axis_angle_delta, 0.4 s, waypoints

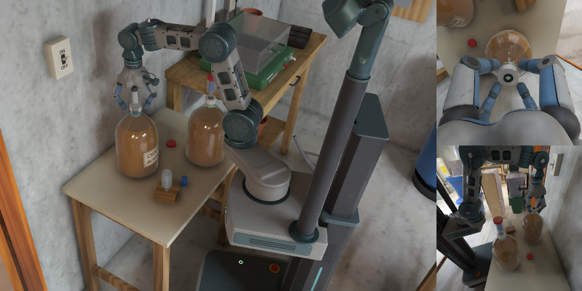R 556 -204 291, 0 0 -100, 94 33 0, 54, tips 0 -37 157, 37 0 157, 0 36 158, -37 0 157. Base. Camera 162 996 1149, 5 -77 -63, -99 -14 9

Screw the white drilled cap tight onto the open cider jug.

position: 0.0 0.1 0.0; rotation: -0.34 0.62 -0.71 0.2; gripper: 4.4; thumb: 0.0 0.5 0.0; index: -0.5 0.0 0.0; middle: 0.0 -0.6 0.0; ring: 0.5 0.0 0.0
base: 0.0 0.0 0.0
